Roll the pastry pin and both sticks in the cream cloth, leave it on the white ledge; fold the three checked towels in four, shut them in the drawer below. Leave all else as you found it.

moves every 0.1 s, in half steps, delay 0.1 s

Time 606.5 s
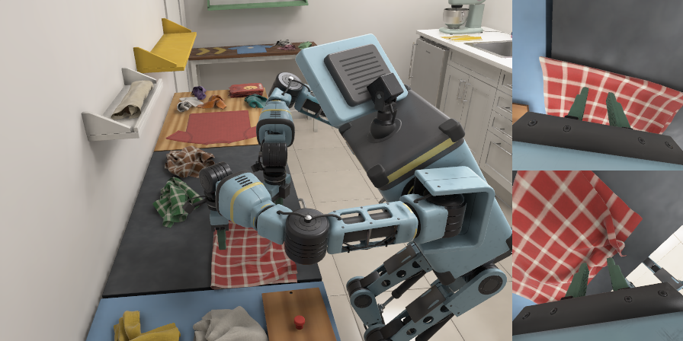C527 R510681524500600500552500585034e520602595 L469681496500600500493500600033e523637441

R507508470500466500500 L493508524
R507510470500468500500 L493510522
R509512470500468498500 L493510522
R507512472500468500500 L495512522
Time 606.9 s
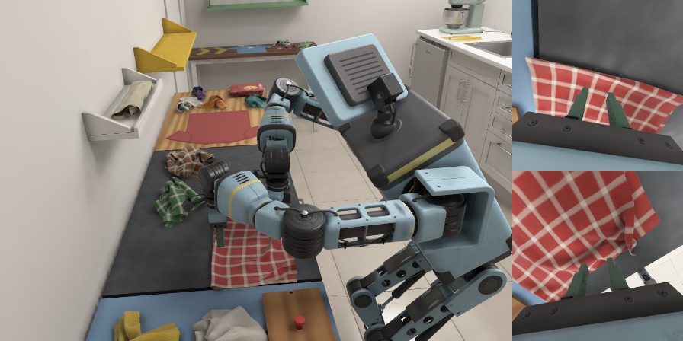C527 R511684517500600500529500596034e518605590 L467683501500600500493500600033e522637446

R505512474500468500500e497506474 L495512522
R503514476500468500500 L496514520
R503516478500470500500 L498516516
R502520480498474500500 L500520514
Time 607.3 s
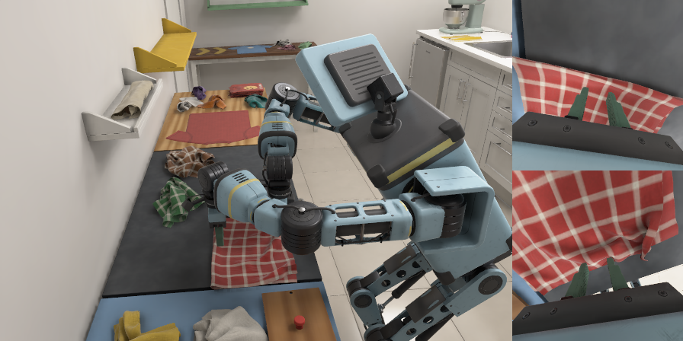C527 R512687512500600500505500600034e517608584 L466687505500600500493500600033e521639450

R502526484498480500500 L498524512
R500526488498486500500 L498528508
R500518492498492500500 L500518504
hold
